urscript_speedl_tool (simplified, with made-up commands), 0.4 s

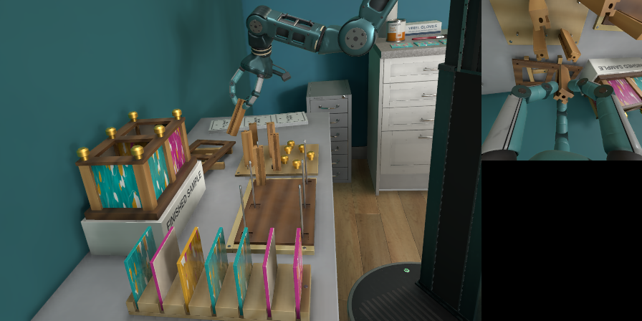R -29 328 1169, -47 87 -16, -49 -41 -77, 22, tips 0 -16 151, 18 10 152, -18 11 152. Base. Camera 525, -4 40 91, 99 11 0

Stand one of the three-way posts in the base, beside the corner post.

speedl(in_tool([0.104, 0.108, -0.019, -0.35, -0.34, 1.15]), a=5)
rq_move(244)
set_thumb([0.000, 0.000, 0.000])
set_index([0.000, 0.000, 0.000])
set_middle([0.005, 0.000, -0.002])
set_base([0.000, 0.000, 0.000])
